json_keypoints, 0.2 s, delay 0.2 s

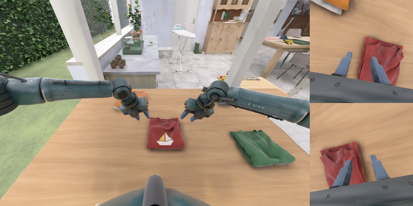R 504 -160 895, 28 27 -92, -4 -96 -29, 43. L 511 60 896, 24 -29 -93, -5 -96 29, 43. Base. Head 0 39. Camera 115 0 1305, 78 0 -63, 0 -100 0
{"right": {"points": [471.3, -192.6, 1005.5, 505.7, -130.0, 904.1, 502.9, -190.5, 885.5]}, "left": {"points": [481.6, 95.1, 1006.7, 508.8, 29.6, 904.8, 512.2, 90.3, 886.5]}, "base": [0.0, 0.0, 0.000], "head": [0.001, 0.683]}

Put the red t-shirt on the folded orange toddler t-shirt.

{"right": {"points": [467.5, -148.1, 992.5, 501.4, -93.0, 886.6, 499.1, -154.7, 872.7]}, "left": {"points": [474.2, 51.4, 993.7, 502.6, -6.1, 887.4, 505.5, 55.8, 873.7]}, "head": [0.001, 0.684]}
